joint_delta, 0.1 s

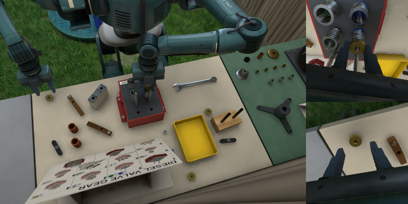R joints 82 128 -109 143 -111 63 -161, 186 -422 59, 16 0 -99, 1 100 0, 52. L joints 98 12 -98 120 -96 82 -81, 320 -24 138, 16 -3 -99, 18 98 0, 29. Torso joints 392. Base. Camera 711 -155 881, -40 16 -90, 28 96 5

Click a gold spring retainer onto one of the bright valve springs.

R500500498500498499500500 L503499503499502504498489 T501 B500500500
